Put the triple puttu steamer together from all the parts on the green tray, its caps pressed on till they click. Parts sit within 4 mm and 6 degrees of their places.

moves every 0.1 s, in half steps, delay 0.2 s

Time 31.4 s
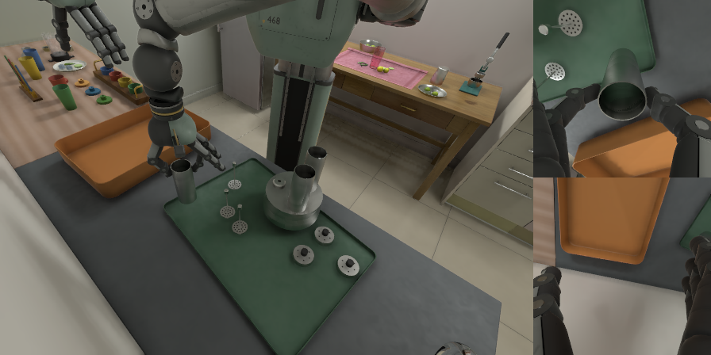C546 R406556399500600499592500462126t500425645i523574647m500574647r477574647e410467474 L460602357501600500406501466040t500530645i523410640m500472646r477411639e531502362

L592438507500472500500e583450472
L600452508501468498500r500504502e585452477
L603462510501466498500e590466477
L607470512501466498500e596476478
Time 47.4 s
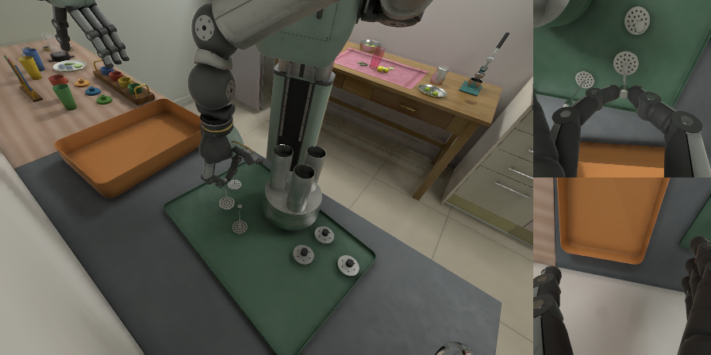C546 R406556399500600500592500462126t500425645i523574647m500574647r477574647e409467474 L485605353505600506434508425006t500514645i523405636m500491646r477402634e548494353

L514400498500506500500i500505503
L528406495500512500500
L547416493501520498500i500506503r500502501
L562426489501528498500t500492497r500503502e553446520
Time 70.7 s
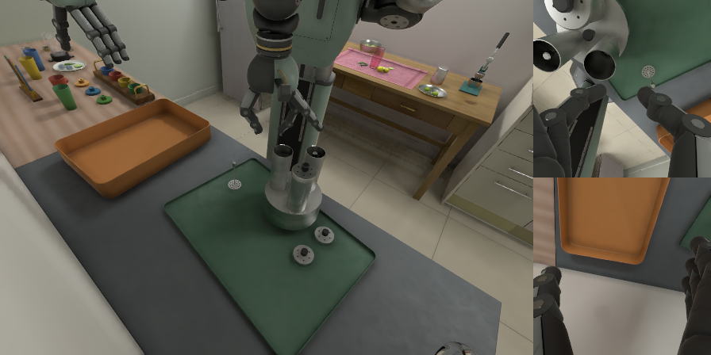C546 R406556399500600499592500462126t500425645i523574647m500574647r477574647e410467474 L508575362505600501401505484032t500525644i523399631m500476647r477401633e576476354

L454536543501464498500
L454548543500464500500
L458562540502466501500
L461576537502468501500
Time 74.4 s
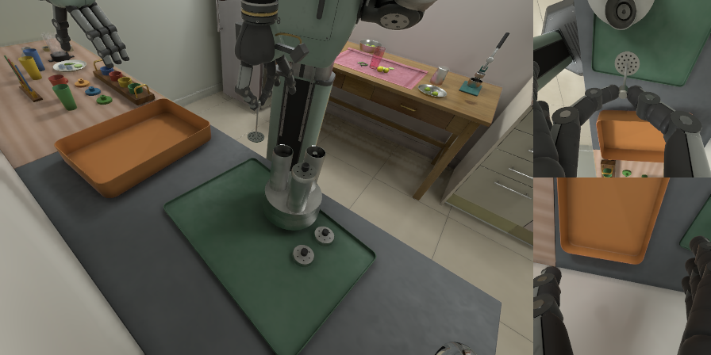C546 R406556399500600499592500462126t500425645i523574647m500574647r477574647e410467474 L505563368504600505435507425006t500514645i523415642m500490646r477413641e572471358

L550494472500484500500
L532510484500490500500
L517522492
L505518498
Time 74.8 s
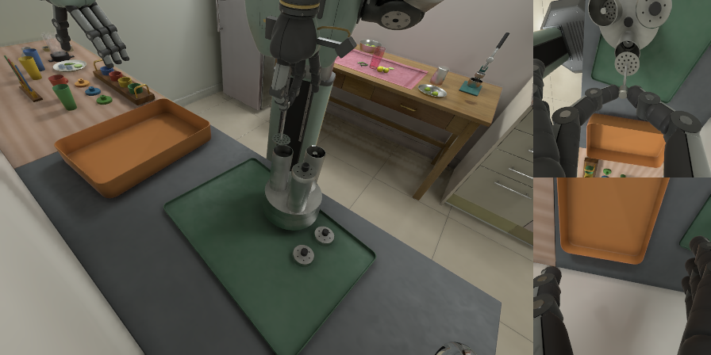C546 R406556399500600499592500462126t500425645i523574647m500574647r477574647e409467474 L517559360503600507447507416006t500514645i523418644m500490646r477413641e588469358

L502506501
hold
hold
hold
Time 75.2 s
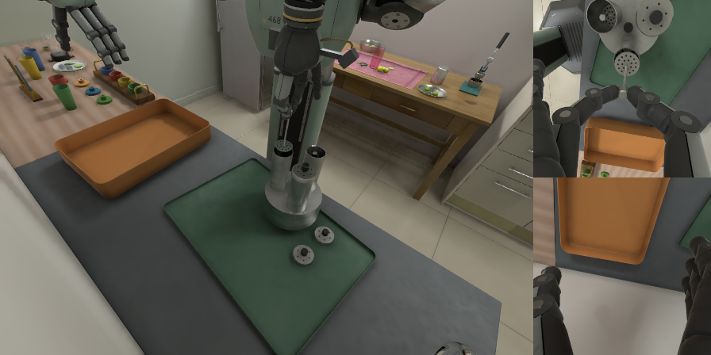C546 R406556399500600499592500462126t500425645i523574647m500574647r477574647e409467474 L518563360504600507447508415006t500514645i523419644m500490646r477413641e589471357

L504508502501500498500
L503520503
L501528503
L502534501
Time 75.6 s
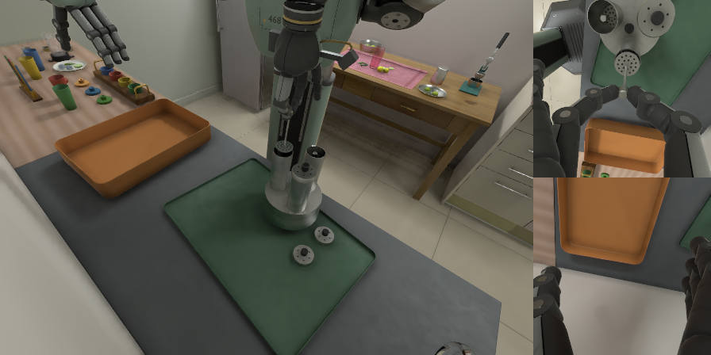C546 R406556399500600499592500462126t500425645i523574647m500574647r477574647e409467474 L518564360504600507447508415006t500514645i523419644m500490646r477413641e589471357

L504552502
L504572502
L504574502e481536478
L502562501
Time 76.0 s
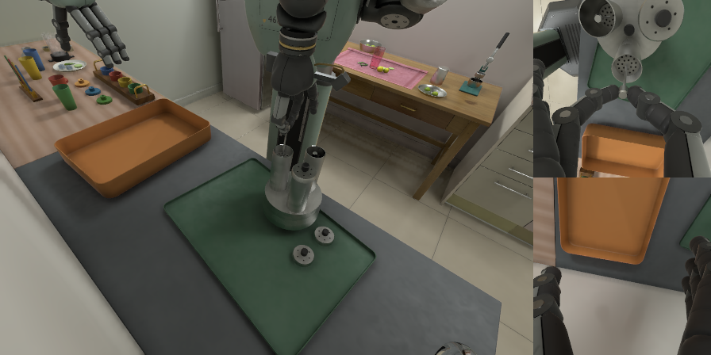C546 R406556399500600499592500462126t500425645i523574647m500574647r477574647e409467474 L518574360505600507448508415006t500514645i523419644m500490646r477413642e587476353

L502544501
L504526502
L504510502
hold
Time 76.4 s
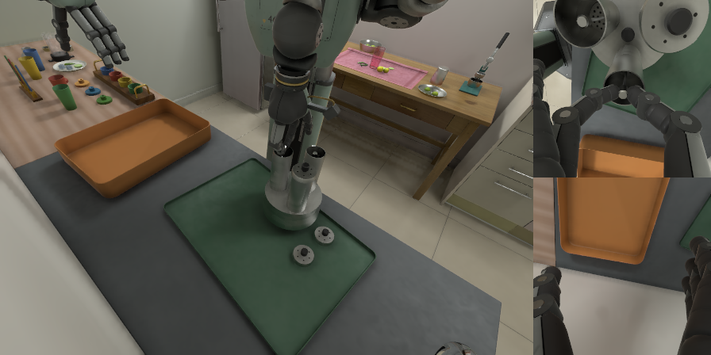C546 R406556399500600499592500462126t500425645i523574647m500574647r477574647e409467474 L518587360505600507447509415006t500514645i523419644m500490646r477413642e583483349

hold
L502500501t500494498m500509496
L502502501t500498499m500503499
Lt500501500m500499500
hold
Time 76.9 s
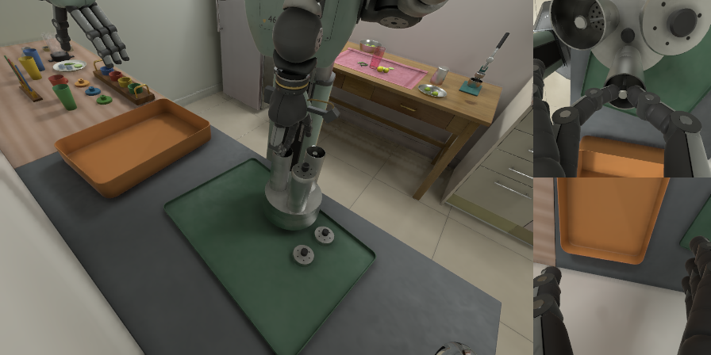C546 R406556399500600499592500462126t500425645i523574647m500574647r477574647e409467474 L518588360504600507447508415006t500514645i523419644m500490646r477413642e583484349

Lt500502500m500499500
Lm500498500
L502496501t500505500m500496500
L502490501t500510501i500493496m500490501r500495496
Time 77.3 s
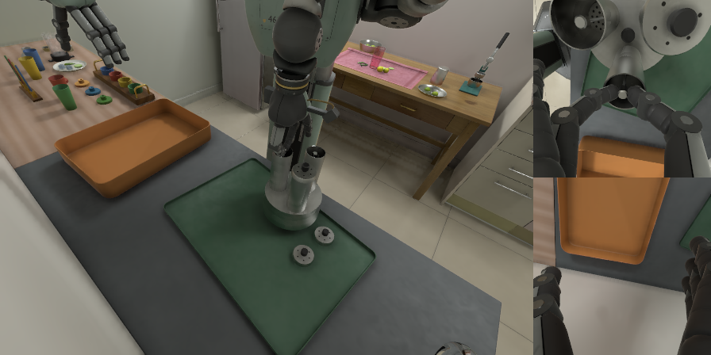C546 R406556399500600499592500462126t500425645i523574647m500574647r477574647e409467474 L518588360504600507447508415007t500514644i523419644m500489646r477413642e583484349

L504476502t500515501i500488493m500485501r500491494
L504460500t500519500i500485490m500480500r500487491
L513448495500502500500t500512500i500487490m500489500r500490492
L522444486499506502500t500503500m500497500
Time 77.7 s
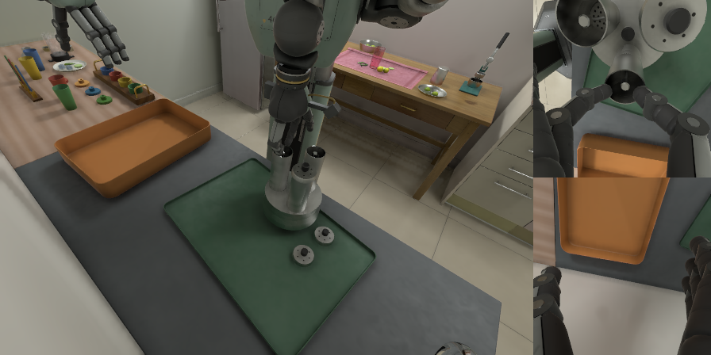C546 R406556399500600500592500462126t500425645i523574647m500574647r477574647e409467474 L518584360504600507447508415027t500524645i523410639m500479647r477407637e584483349

L536456475497510501500t500498500i500493494r500496497e543474517
L552472464497516501500m500502500r500493494e550482516
L568492452497520503500t500498500i500494495e566498510
L579510444496524505500r500496496e572512507
